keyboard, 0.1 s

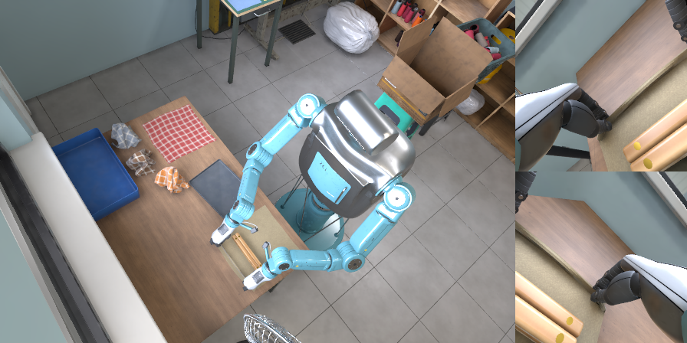R 41 1489 473, -3 100 -2, -80 -3 -61, 0, tips 16 41 126, 21 53 126, 4 48 125. L 169 1489 306, -2 100 -2, 79 3 61, 0, tips 16 -39 125, 21 -51 126, 8 -47 125. Base. Camera 1505, 12 87 48, 99 -13 0

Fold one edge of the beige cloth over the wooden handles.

R> r2 w1 k1 j1 L> d1 r2 k1 j1
